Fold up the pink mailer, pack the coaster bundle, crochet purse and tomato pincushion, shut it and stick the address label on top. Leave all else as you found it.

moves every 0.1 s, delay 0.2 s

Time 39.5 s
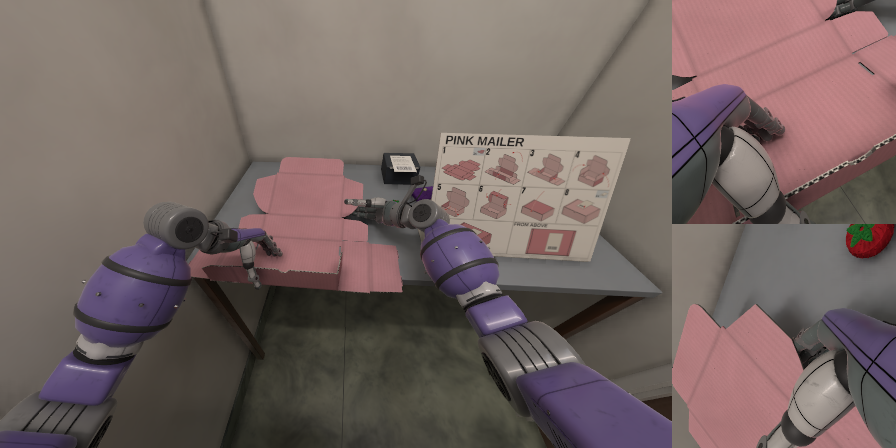C544 R515605375404505527524566571096t515488623i521606624m504606625r487607622e568591270 L462615327529593478479484404092t516505624i521399626m504397625r488396622e417597252 E504544

hold
hold
hold
Lr487494498
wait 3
R493490496502498499500 Lr487494500
R487479489505495499500
R487479484506494499500
R491484482507494498500
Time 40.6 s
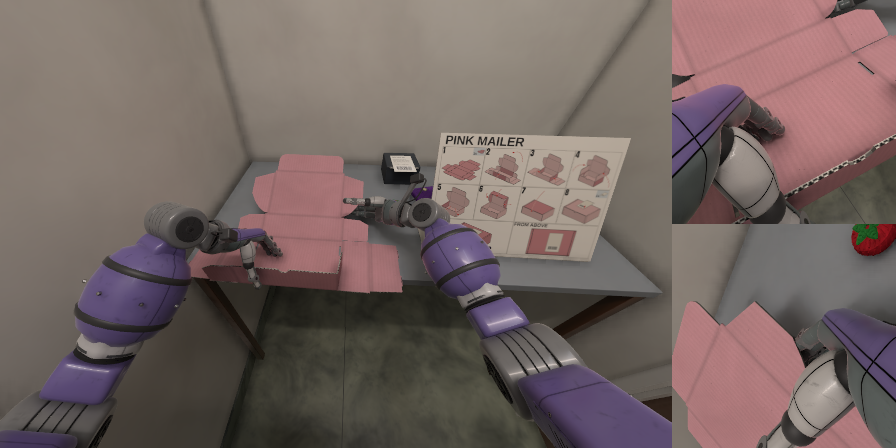C544 R513601373403505525523564573096t515488623i521606624m504606625r487607622e568591269 L462615327529593478479483404092t516505624i521399626m504397625r487397621e417597252 E504544

R493486481508494498500
R493487481508493499500
R492489475509491498500
R491492469510490497500i500498501
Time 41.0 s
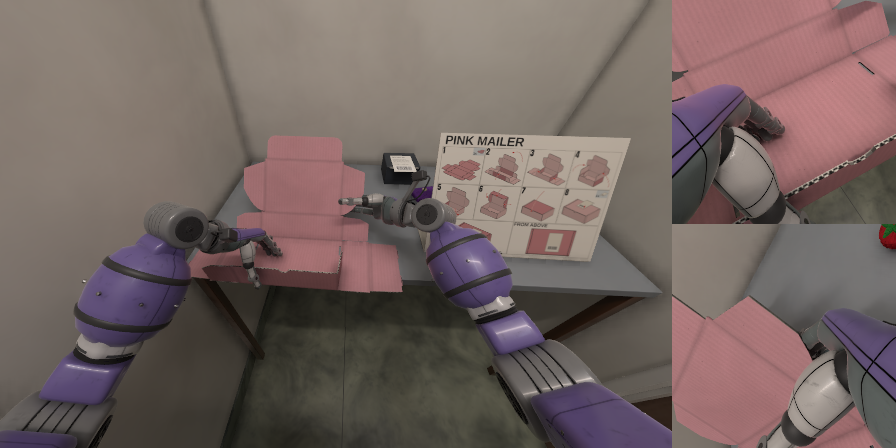C544 R510593363402506518518555582096t515488623i521607624m504606625r487607622e572594265 L462615327529593478479483404092t515505624i521399626m504397625r487397621e417597252 E504544

R491498465510492495500
R490502464510495494500
R491508466510496493500
R492512468510497493500
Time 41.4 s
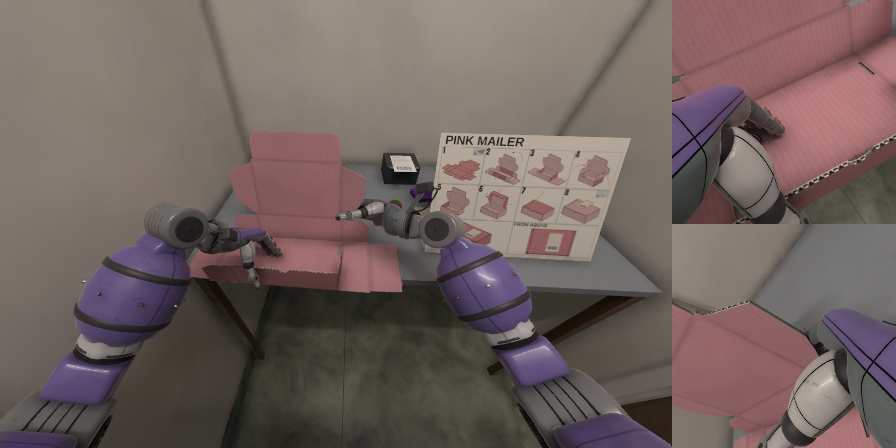C544 R507590348401510507511541591096t515488623i521606624m504606625r488608621e577597257 L462615327529593478479483404092t515505624i521399626m504397625r487397621e417597252 E504544

R493516471509498493500r499496501
R494519476508498492500i500501500r498495502
R499516494504498491500
R504512511500498489500r497495502
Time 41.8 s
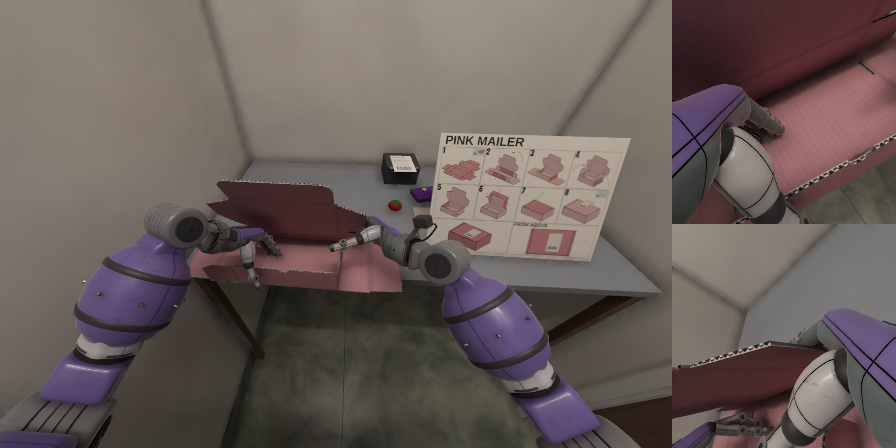C544 R504595334402520507511524596096t515488623i521605624m504606625r489610620e581602244 L462615327529593478479484404092t515505624i521399626m504397625r487397621e417597252 E504544

R506510519498497487500
R508509521496498488500 Lr487495500
R515512526491499493500r498498500
R524515530486499498500r498498500
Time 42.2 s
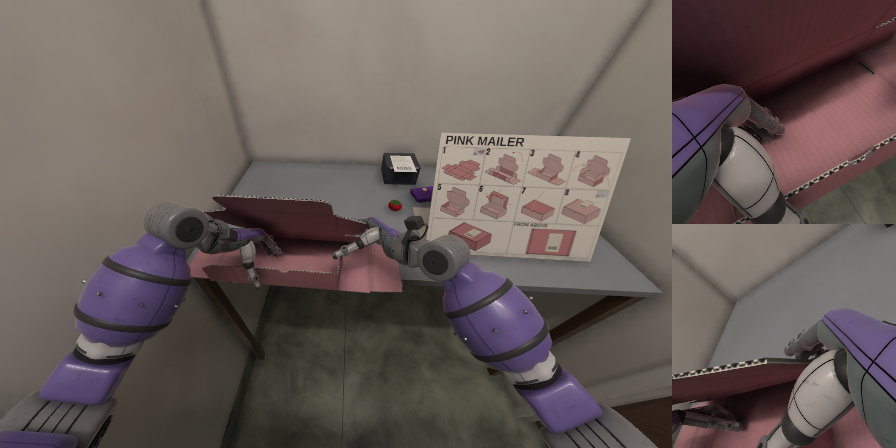C544 R506600337407536503511520597096t515488623i521604625m504606625r488606622e582600247 L462615327529593478479484404092t516505624i521399626m504397625r488396621e417597252 E504544

R529513525483500501500
R530509517484501501500r499499500 Lr487494499
R519505508490500500500r501502500
R506502504496500500500 Lr487494498
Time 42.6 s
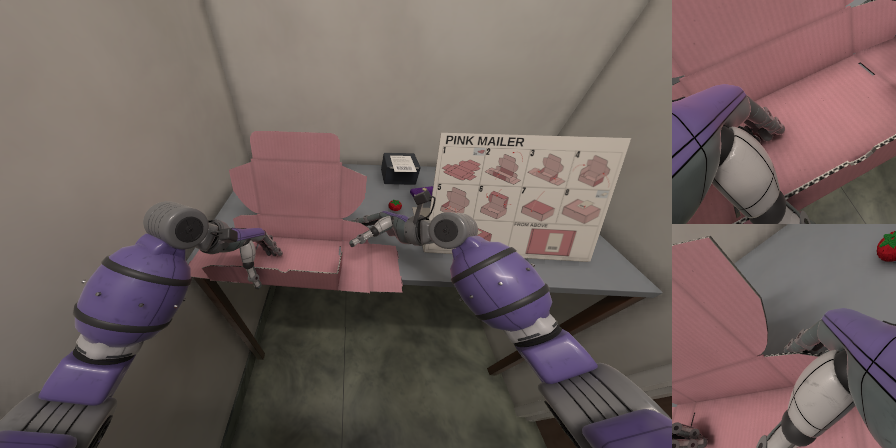C544 R517605346408538495511540591096t516488623i521605625m504606625r486604622e584593257 L462615327529593478479484403092t515505624i521399626m504397625r488397622e417597252 E504544

Ri500502499r502502500
hold
hold
Ri500503499
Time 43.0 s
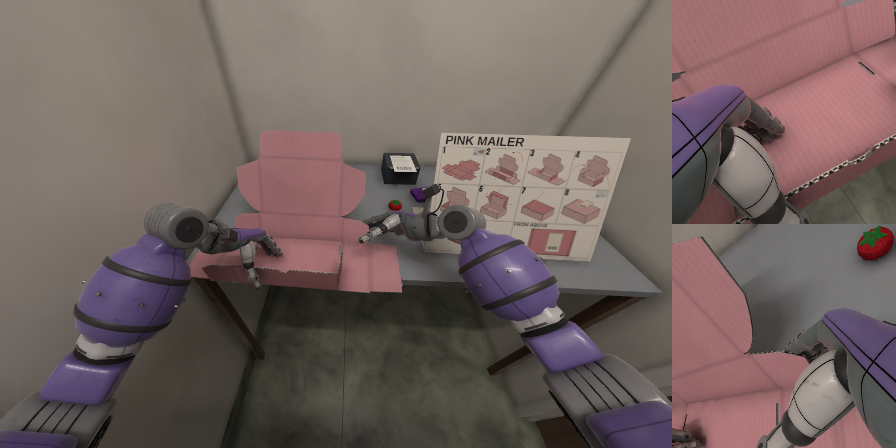C544 R520605347408537492511545589096t516488623i521605625m504606625r487607622e586591259 L462615327529593478479484404092t515505624i521399626m504397625r488396621e417597252 E504544

R498501502
Ri500504499
hold
hold
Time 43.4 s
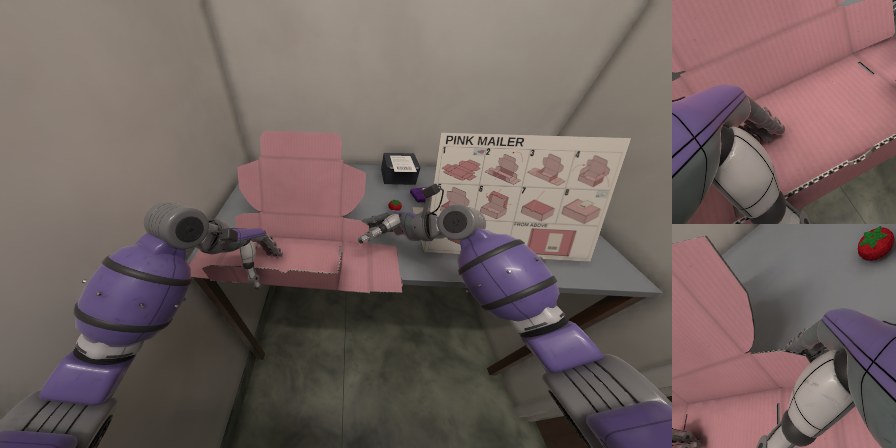C544 R520605347408538492511545589096t516488623i521607624m504606625r488607622e586591259 L462615327529593478479483404092t515505624i521399626m504397625r487396621e417597252 E504544

hold
Ri501500500
Lr487495500
hold
hold
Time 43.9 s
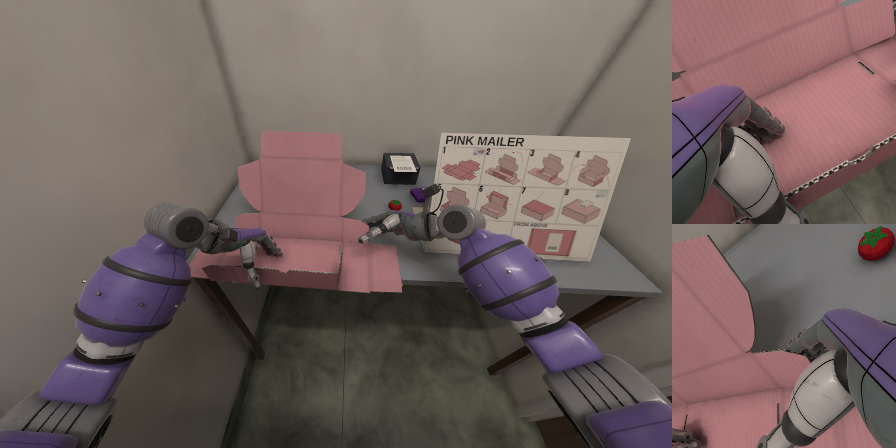C544 R520605347408538493511545589096t516488623i521607624m504606625r488607622e586591259 L462615327529593478479483404092t515505624i521399626m504397625r487396621e417597252 E504544

Ri500501500
hold
hold
Ri499500500
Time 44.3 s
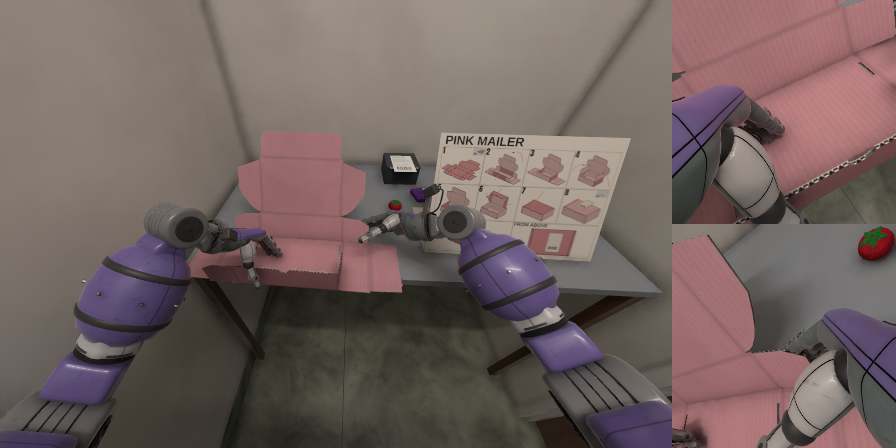C544 R520605347408538493511545589096t515488623i522606624m504606625r488607622e586591259 L462615327529593478479484404092t515505624i521399626m504397625r487397622e417597252 E504544

R499502502i499499500
R499502500
R499502494i500498501
R499503488500500500500e510502489
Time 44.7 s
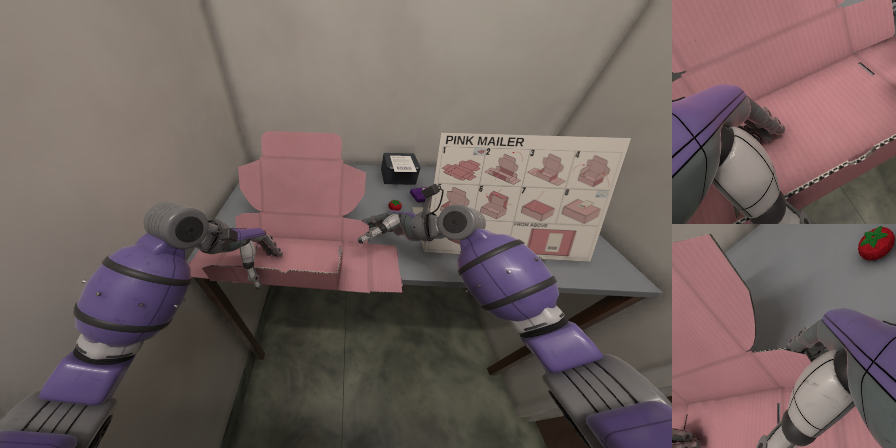C544 R520605347408538492511545589096t515488623i521607624m504606625r488607622e586591259 L462615327529593478479484404092t515505624i521399626m504397625r488397622e417597252 E504544

R498504484502500500500
R496504482505500500500 Lr487494499
R493504480510500499500i499498501
R489505479514500499500
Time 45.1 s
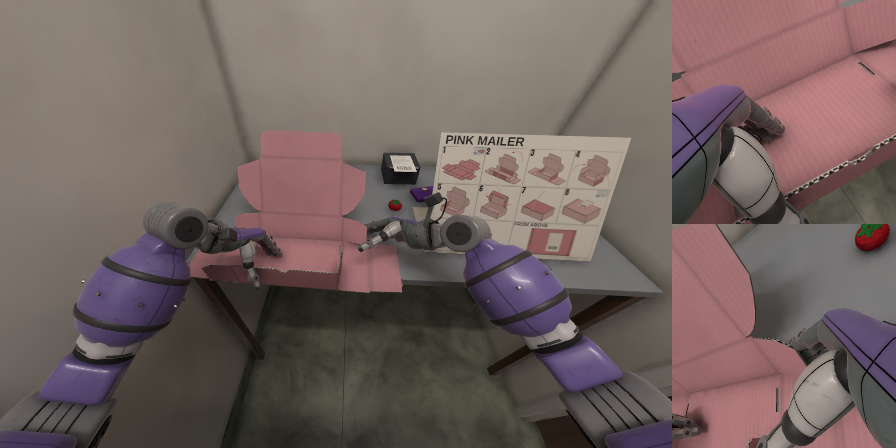C544 R520605341408538494511542590096t515488623i521607624m504606625r488607622e589592254 L462614327529593478479484404092t515505624i521399626m504397625r488397622e417597252 E504544

R483506482516500499500
R476504487514500499500i500498501
R467500494509499499500
R474494499504499500500i501499500
